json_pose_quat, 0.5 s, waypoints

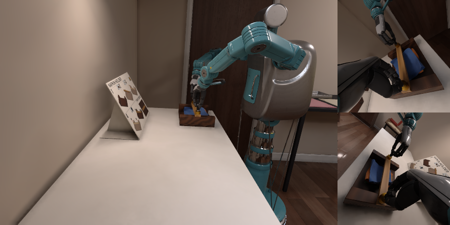R 449 -117 123, 0 -1 -100, 39 92 -1, 19, tips 16 29 124, 24 63 125, 8 64 125. L 448 119 124, 0 1 -100, -37 93 1, 19, tips 15 -29 124, 23 -63 125, 6 -63 125. Base. Camera 602 1276 436, 1 -95 -30, -100 -2 4
{"right": {"position": [0.449, -0.117, 0.123], "rotation": [0.001, 0.199, 0.980, -0.003], "gripper": 0.019, "thumb": [0.016, 0.029, 0.124], "index": [0.024, 0.063, 0.125], "middle": [0.008, 0.064, 0.125]}, "left": {"position": [0.448, 0.119, 0.124], "rotation": [0.002, -0.191, 0.982, 0.003], "gripper": 0.019, "thumb": [0.015, -0.029, 0.124], "index": [0.023, -0.063, 0.125], "middle": [0.006, -0.063, 0.125]}, "base": [0.000, 0.000, 0.000]}

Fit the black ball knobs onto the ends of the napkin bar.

{"right": {"position": [0.450, -0.118, 0.122], "rotation": [0.000, 0.460, 0.888, -0.003], "gripper": 0.004, "thumb": [0.018, 0.060, 0.111], "index": [0.021, 0.048, 0.119], "middle": [0.006, 0.047, 0.117]}, "left": {"position": [0.448, 0.118, 0.123], "rotation": [-0.003, 0.083, 0.997, 0.000], "gripper": 0.004, "thumb": [0.017, -0.060, 0.111], "index": [0.022, -0.048, 0.119], "middle": [0.005, -0.049, 0.119]}}
